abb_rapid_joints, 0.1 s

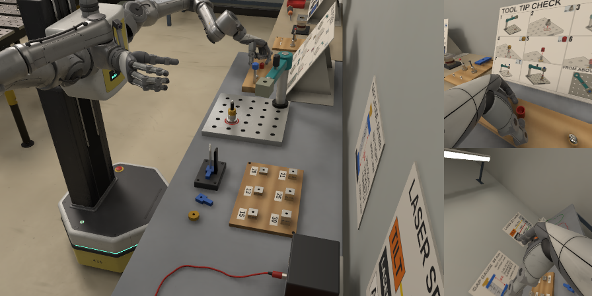R joints -30 107 62 144 -145 90 -8, 493 -405 1188, 99 13 -3, 13 -99 8, 104, tips 9 -10 133, 25 112 135, 7 113 135, -11 113 131. L joints 51 81 -60 131 36 -70 126, 635 313 888, 34 -37 -86, -74 -67 0, 22, tips 15 -23 122, 17 -75 124, 6 -47 80, -11 -43 71. Torso joints 576. Base. Camera 839 -1267 1621, -19 78 -60, 97 24 0
T_ROB_R: MoveAbsJ [-29.6,107.0,62.3,144.0,-145.0,89.8,-8.4], vmax, fine, tool0;
T_ROB_R: g_MoveTo 103.7;
T_ROB_R: Set_thumb [8.8,-10.0,133.1];
T_ROB_R: Set_index [24.9,112.3,134.9];
T_ROB_R: Set_middle [6.5,112.7,135.3];
T_ROB_R: Set_ring [-11.4,113.1,131.3];
T_ROB_L: MoveAbsJ [51.3,80.7,-59.8,130.7,35.7,-69.5,126.5], vmax, fine, tool0;
T_ROB_L: g_MoveTo 21.8;
T_ROB_L: Set_thumb [15.1,-22.9,122.3];
T_ROB_L: Set_index [17.2,-74.7,123.8];
T_ROB_L: Set_middle [6.4,-47.1,80.2];
T_ROB_L: Set_ring [-10.6,-43.1,71.3];
Set_torso [575.9];
Set_base [0.0,0.0,0.0];

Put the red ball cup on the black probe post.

T_ROB_R: MoveAbsJ [-30.5,107.0,63.6,143.8,-144.7,89.7,-8.7], vmax, fine, tool0;
T_ROB_L: MoveAbsJ [52.5,80.2,-61.8,130.2,34.9,-69.2,127.4], vmax, fine, tool0;
T_ROB_L: g_MoveTo 15.4;
T_ROB_L: Set_thumb [16.1,-27.5,122.3];
T_ROB_L: Set_index [18.2,-69.7,123.8];
T_ROB_L: Set_middle [6.4,-47.1,80.4];
T_ROB_L: Set_ring [-10.6,-43.1,71.4];
Set_torso [573.4];
Set_base [0.1,0.1,0.0];
